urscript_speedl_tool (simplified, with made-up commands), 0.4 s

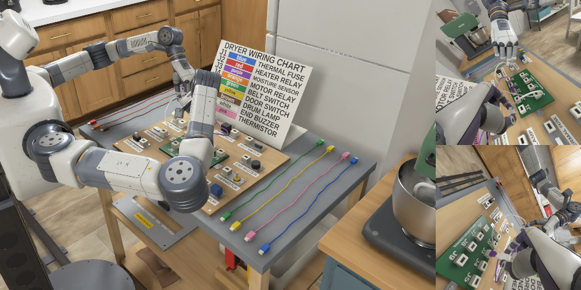R -68 630 1047, 28 92 28, -70 -1 72, 4, tips 16 34 124, 16 61 126, 6 44 64, -10 42 57, -22 41 52. L -138 638 1208, -14 98 -13, -70 0 72, 4, tips 15 -34 124, 16 -60 125, 7 -46 63, -10 -43 56, -22 -42 51. Base. Camera 789, -1 57 82, 100 2 0

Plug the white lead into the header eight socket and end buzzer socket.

right: speedl(in_tool([-0.083, -0.218, 0.047, 0.00, -0.59, -0.01]), a=5)
right: rq_move(255)
right: set_thumb([0.000, 0.000, 0.000])
right: set_index([0.000, 0.000, 0.000])
right: set_middle([0.000, 0.000, 0.002])
right: set_ring([0.000, 0.000, 0.000])
right: set_little([0.000, 0.000, 0.000])
left: speedl(in_tool([0.107, -0.196, 0.045, 0.00, 0.60, -0.01]), a=5)
left: rq_move(255)
left: set_thumb([0.004, -0.001, -0.001])
left: set_index([0.001, 0.002, -0.001])
left: set_middle([0.000, 0.000, 0.000])
left: set_ring([0.000, 0.000, 0.000])
left: set_little([0.000, 0.000, 0.000])
set_base([0.000, 0.000, 0.000])
